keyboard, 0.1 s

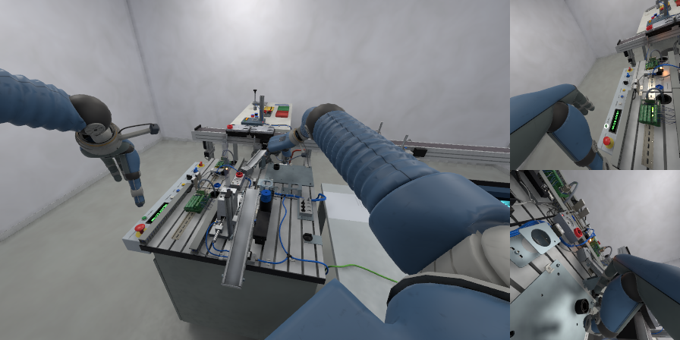R 138 562 1050, 7 87 48, -97 -6 24, 40, tips 26 29 198, 27 120 200, 11 70 120, -18 64 107. L -411 387 536, 0 100 0, 56 0 -83, 154, tips 26 17 196, 37 -167 198, 7 -168 200, -22 -169 194. Camera 632, 0 52 86, 100 0 0

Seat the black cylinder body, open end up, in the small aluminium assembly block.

R> a1 f9 w2 x8 thumb 0 -4 0 index 0 2 0 middle 0 1 1
